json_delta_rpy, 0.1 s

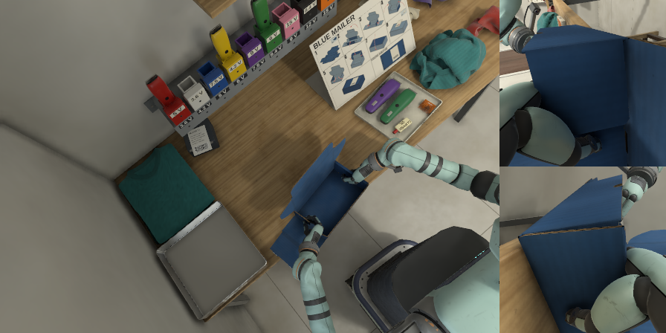R 504 -5 28, 53 22 -82, -21 97 13, 4, tips 10 32 103, 17 47 104, 3 49 104. L 459 219 41, 80 -2 -60, -7 99 -13, 0, tips 14 -35 104, 17 -44 105, 5 -44 104. Base. Camera 245 323 1268, 38 -5 -92, -56 -81 -19

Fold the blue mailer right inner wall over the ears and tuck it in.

{"right": {"position": {"x": -4.5, "y": 4.3, "z": 0.3}, "rotation": {"roll": 0.2, "pitch": 0.0, "yaw": -1.5}, "grip": 0.00}, "left": {"position": {"x": 1.1, "y": 5.5, "z": 0.5}, "rotation": {"roll": 0.1, "pitch": -0.2, "yaw": -1.5}}}
